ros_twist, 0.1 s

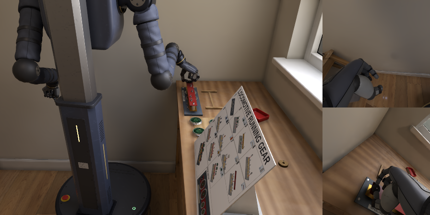R 370 -421 810, 1 0 -100, 15 -99 0, 9, tips 13 30 107, 19 63 109, 7 45 63, -10 42 56, -22 42 51. L 204 317 706, 0 0 -100, -70 -72 0, 10, tips 15 -29 124, 15 -64 126, 6 -44 74, -10 -40 66, -22 -39 59. Base. Camera -1017 -492 1418, 86 14 -49, 17 -99 1

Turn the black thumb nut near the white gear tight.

right_twist: {linear: {x: 0.000, y: 0.000, z: 0.000}, angular: {x: -0.02, y: 0.03, z: -0.02}}
right_gripper: {position: 0.000}
right_thumb: {thumb_x: -0.016, thumb_y: -0.060, thumb_z: 0.047}
right_index: {index_x: -0.013, index_y: 0.062, index_z: 0.049}
right_middle: {middle_x: 0.000, middle_y: 0.000, middle_z: 0.000}
right_ring: {ring_x: 0.001, ring_y: 0.012, ring_z: 0.000}
right_little: {little_x: 0.000, little_y: 0.000, little_z: 0.000}
left_twist: {linear: {x: 0.000, y: 0.000, z: 0.000}, angular: {x: 0.00, y: 0.00, z: 0.00}}
left_gripper: {position: 0.010}
left_thumb: {thumb_x: 0.000, thumb_y: 0.000, thumb_z: 0.000}
left_index: {index_x: 0.000, index_y: 0.000, index_z: 0.000}
left_middle: {middle_x: 0.000, middle_y: 0.000, middle_z: 0.000}
left_ring: {ring_x: 0.000, ring_y: 0.000, ring_z: 0.000}
left_little: {little_x: 0.000, little_y: 0.000, little_z: 0.000}
cmd_vel: {linear: {x: 0.000, y: 0.000}, angular: {z: 0.00}}
